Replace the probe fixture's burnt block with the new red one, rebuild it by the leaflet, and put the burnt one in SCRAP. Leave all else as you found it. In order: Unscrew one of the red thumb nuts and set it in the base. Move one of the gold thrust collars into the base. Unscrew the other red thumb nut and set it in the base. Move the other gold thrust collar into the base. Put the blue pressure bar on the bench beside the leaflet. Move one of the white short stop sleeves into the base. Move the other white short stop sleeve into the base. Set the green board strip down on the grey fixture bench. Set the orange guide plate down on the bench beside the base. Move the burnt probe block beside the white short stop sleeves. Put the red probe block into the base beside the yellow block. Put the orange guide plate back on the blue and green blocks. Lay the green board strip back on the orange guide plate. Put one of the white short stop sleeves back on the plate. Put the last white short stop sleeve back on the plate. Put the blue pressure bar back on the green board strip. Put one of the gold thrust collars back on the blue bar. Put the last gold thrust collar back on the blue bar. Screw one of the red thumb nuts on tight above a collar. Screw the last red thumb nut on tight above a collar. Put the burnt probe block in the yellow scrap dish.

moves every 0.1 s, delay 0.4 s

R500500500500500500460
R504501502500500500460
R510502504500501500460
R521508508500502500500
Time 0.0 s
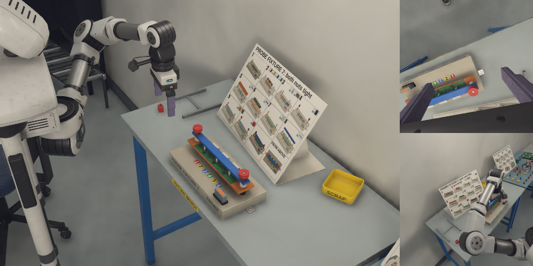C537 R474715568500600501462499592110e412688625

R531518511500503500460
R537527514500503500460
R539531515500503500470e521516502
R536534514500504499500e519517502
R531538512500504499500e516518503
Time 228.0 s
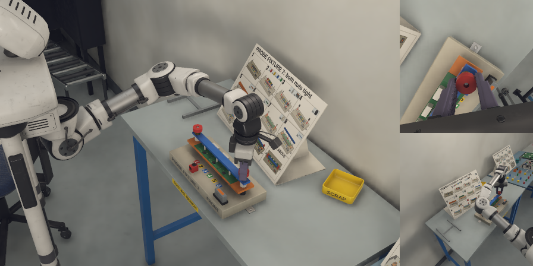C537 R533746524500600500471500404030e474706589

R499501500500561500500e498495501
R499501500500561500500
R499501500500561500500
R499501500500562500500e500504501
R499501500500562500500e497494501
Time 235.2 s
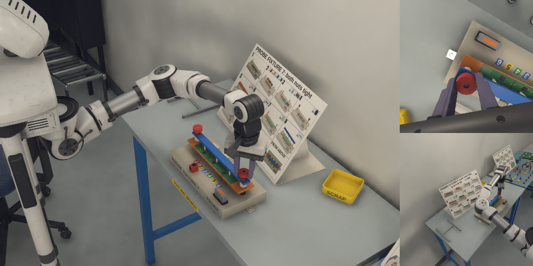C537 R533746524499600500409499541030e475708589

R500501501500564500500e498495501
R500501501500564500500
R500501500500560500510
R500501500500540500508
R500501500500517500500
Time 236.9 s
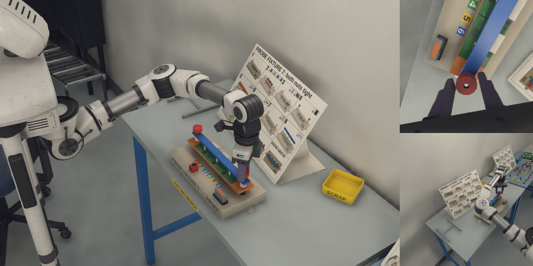C537 R533746524500600501522499598038e475707589

R500500500500436500500
R500500500500436499500
R500499500500436499500
R500499500499436500500e497492500
R500499500499436500500e499497500
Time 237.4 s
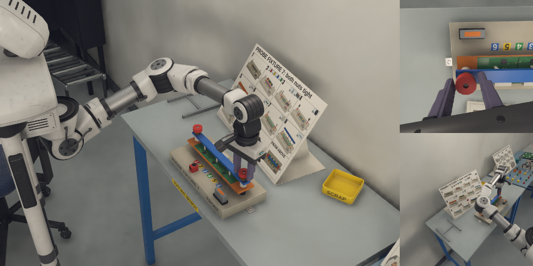C537 R533746524499600501423499563038e473702589

R500501500500436500500
R500501500500436500500e500501500
R500499500500436500500
R500500500500436500500e501503501
R500500500500435500500e501501500
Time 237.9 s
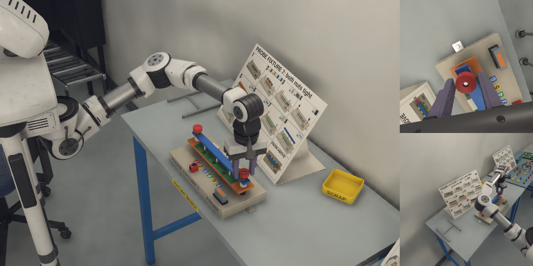C537 R533746524500600500409500459038e471697589

R500500499500436500500e500502501
R501500500500436500500e501503500
R500500500500436500500
R500500500500436500500e500502501
R500499500500436500500e500500500
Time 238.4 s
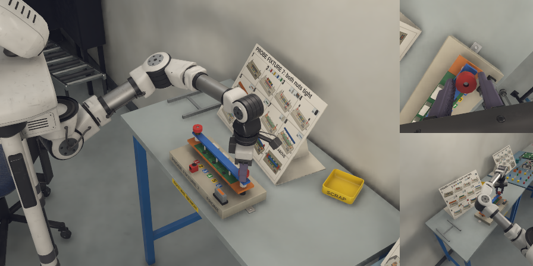C537 R533746524499600500496500400038e471697588

R500500500500436500500e500499500
R500500500500436500500e500500500
R500500500500436500500
R500500500500440500462e498494498
R500499500500460500500
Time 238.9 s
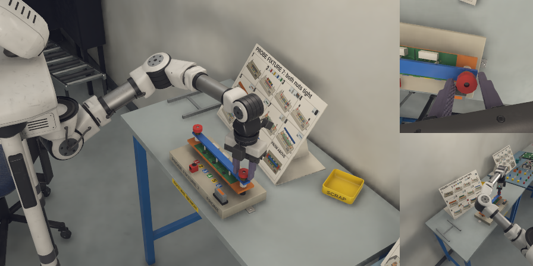C537 R533746524500600500587500451038e471698589

R499499500500483500500
hold
hold
hold
hold
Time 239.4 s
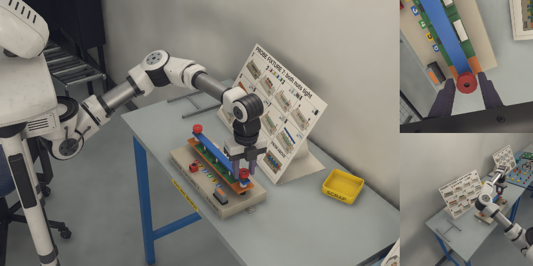C537 R533746524500600500592500538038e470695588

hold
R500501500500525501500
R500501500500549501500
R499501500500563500500
R499501500500565500500
R499501500500565501500
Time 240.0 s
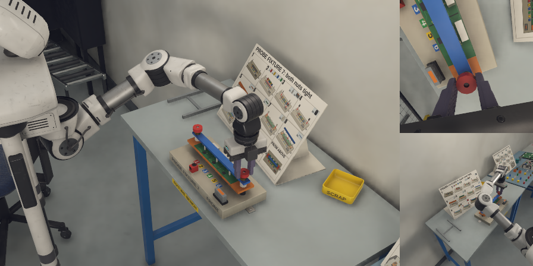C537 R533746524500600501593500538030e470695588

R499501500500565500500
R499501500500565500500
R499501500500565500500
R499501500500564500500e505514500
R499501500501564500500
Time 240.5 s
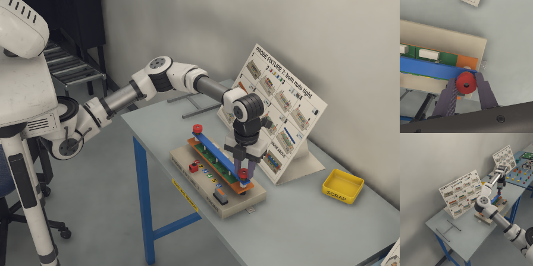C537 R533746524500600500578500437030e472701589

R499501500501565500500e502507500
R499501500500565500500e500499500
R499501501500565500500
R499501501500564500500
R499501501500564500500e499499501
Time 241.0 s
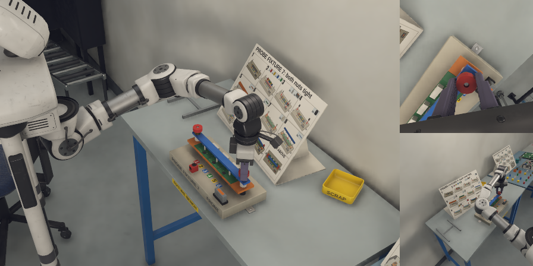C537 R533746524500600500478500402030e475707589

R499501501500564500500e498495501
R499501501500565500500
R499501501500565500500
R499501501500565499500e499498501
R499501501500564499500
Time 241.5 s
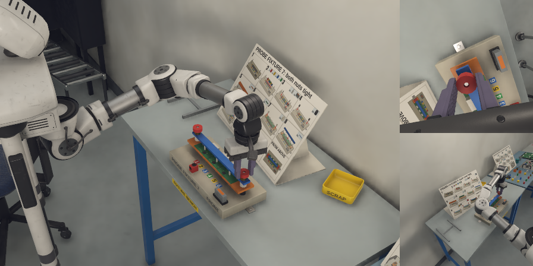C537 R533746524500600500403500476030e475708589

R500501501500564500500
R500501501500565500500e501503500
R500501501500565500500e498495501
R500501501500564500500
R500501501500564500500
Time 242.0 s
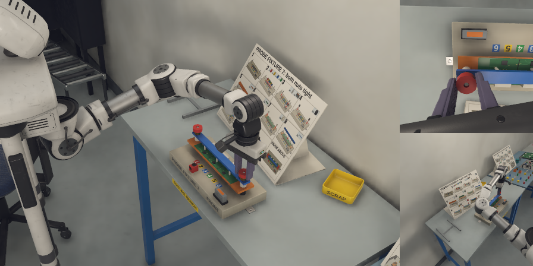C537 R533746524500600500435500576030e475707589

R500501500500560500510
R500501500500540500508
R500501500500517500500
hold
hold
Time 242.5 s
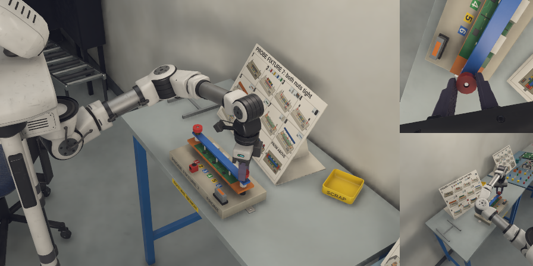C537 R533746524500600500539500592030e475708589

hold
hold
hold
R500500500500476500500
R500500500500451500500
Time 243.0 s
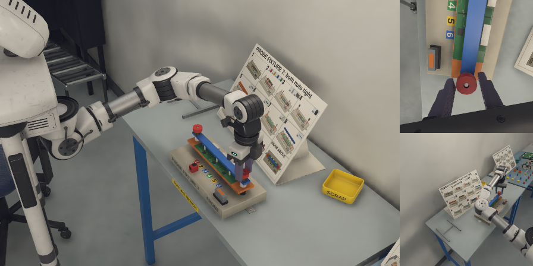C537 R533746524499600500561500579038e475710589

R500500500500437500500
R500500500500436500500
R500500500500436500500
R500500501500435500500
R500500500500436500500
R500500500500436500500
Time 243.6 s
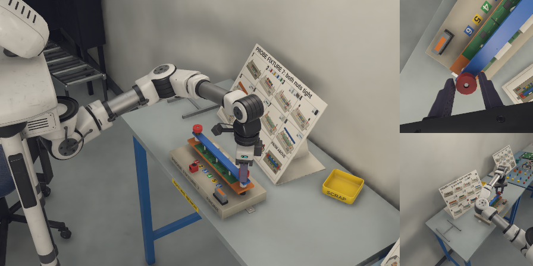C537 R533746524500600500501500600038e475707589

R500500500500436500500e494484498
R500500500500436500500
R500499500500436500500
R500499500499436500500e499498501
R500500500500436500500
